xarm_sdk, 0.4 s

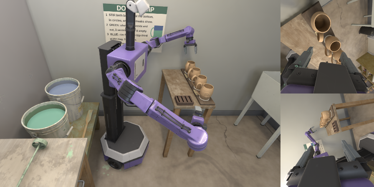R 568 -301 1061, -6 95 -30, 2 -30 -95, 94. L 428 632 1051, 31 -8 -95, 91 -26 32, 94. Base. Camera 493 -956 1629, -27 75 -60, 92 38 5
right.set_servo_cartesian([568.2, -301.4, 1061.4, -107.6, -0.1, 3.7])
right.set_gripper_position(850)
left.set_servo_cartesian([427.7, 632.1, 1050.9, 161.3, -0.4, 74.5])
left.set_gripper_position(848)
base.move(0.0, 0.0, 0.0)

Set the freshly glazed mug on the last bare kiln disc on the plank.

right.set_servo_cartesian([568.2, -301.5, 1061.4, -107.6, -0.2, 3.7])
left.set_servo_cartesian([409.8, 605.6, 1069.8, 161.6, 0.1, 74.5])
left.set_gripper_position(850)
